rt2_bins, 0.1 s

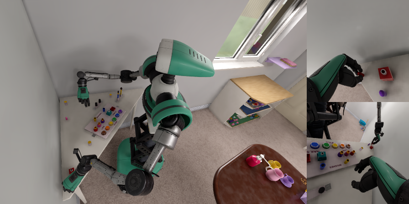R 488 -225 137, -1 0 -100, -19 98 0, 31, tips 15 23 125, 24 70 126, 6 70 126, -10 40 66, -22 39 60. L 504 320 33, 5 4 -100, -77 -63 -6, 6, tips 15 -34 125, 24 -56 125, 7 -54 126, -10 -40 66, -22 -39 59. Base. Camera 292 571 1019, -28 -66 -70, -96 16 23

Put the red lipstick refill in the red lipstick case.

0 129 127 128 128 128 127 171 128 128 128 128 128 128 128 128 128 128 128 128 128 128 128 125 116 137 128 128 126 255 129 127 128 128 128 128 128 128 128 128 128 128 128 129 127 128 128 128
